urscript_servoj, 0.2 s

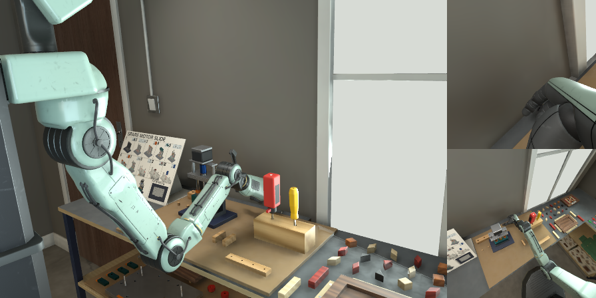R joints -9 23 96 2 -67 76, 781 164 94, 43 69 -58, 72 -66 -24, 61, tips 20 2 148, 20 111 151, 8 53 90, -14 48 80. Torso joints 555. Base. Camera -233 -786 641, 66 71 -26, 72 -69 -6
servoj([-0.1597, 0.3988, 1.6811, 0.0307, -1.1657, 1.3315])
rq_move(120)
set_thumb([0.020, 0.002, 0.148])
set_index([0.020, 0.111, 0.151])
set_middle([0.008, 0.053, 0.090])
set_ring([-0.014, 0.048, 0.080])
set_torso([0.555])
set_base([0.000, 0.000, 0.0000])

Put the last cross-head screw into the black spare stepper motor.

servoj([-0.1713, 0.4386, 1.6460, -0.0609, -1.2231, 1.3330])
rq_move(145)
set_thumb([0.020, 0.012, 0.147])
set_index([0.020, 0.106, 0.150])
set_base([0.000, 0.000, 0.0005])
